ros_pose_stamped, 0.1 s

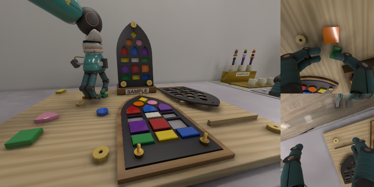R 374 -300 931, 0 0 -100, 0 100 0, 126, tips 0 -75 146, 12 74 147, -12 74 147. L 552 174 848, 0 -1 -100, 99 -12 0, 29, tips 0 24 129, 12 -23 131, -12 -23 131. Base. Camera 192 5 980, 95 5 -31, 6 -100 0
right_pose: {position: {x: 0.3743, y: -0.2996, z: 0.9308}, orientation: {x: -0.001, y: -1.000, z: 0.000, w: 0.000}}
right_gripper: {position: 0.1261}
right_thumb: {thumb_x: 0.0000, thumb_y: -0.0749, thumb_z: 0.1456}
right_index: {index_x: 0.0115, index_y: 0.0736, index_z: 0.1467}
right_middle: {middle_x: -0.0115, middle_y: 0.0736, middle_z: 0.1467}
left_pose: {position: {x: 0.5516, y: 0.1743, z: 0.8480}, orientation: {x: 0.750, y: 0.662, z: -0.001, w: 0.004}}
left_gripper: {position: 0.0294}
left_thumb: {thumb_x: 0.0000, thumb_y: 0.0236, thumb_z: 0.1291}
left_index: {index_x: 0.0115, index_y: -0.0229, index_z: 0.1308}
left_middle: {middle_x: -0.0115, middle_y: -0.0230, middle_z: 0.1307}
base: {forward: 0.0000, left: 0.0000, turn_left: 0.000}

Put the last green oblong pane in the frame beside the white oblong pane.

right_pose: {position: {x: 0.3747, y: -0.2995, z: 0.9309}, orientation: {x: -0.001, y: -1.000, z: 0.000, w: 0.000}}
left_pose: {position: {x: 0.5515, y: 0.1753, z: 0.8530}, orientation: {x: 0.753, y: 0.658, z: -0.001, w: 0.004}}
left_gripper: {position: 0.0306}
left_thumb: {thumb_x: 0.0000, thumb_y: 0.0247, thumb_z: 0.1305}
left_index: {index_x: 0.0115, index_y: -0.0226, index_z: 0.1307}
left_middle: {middle_x: -0.0115, middle_y: -0.0223, middle_z: 0.1307}
base: {forward: -0.0001, left: -0.0002, turn_left: 0.000}
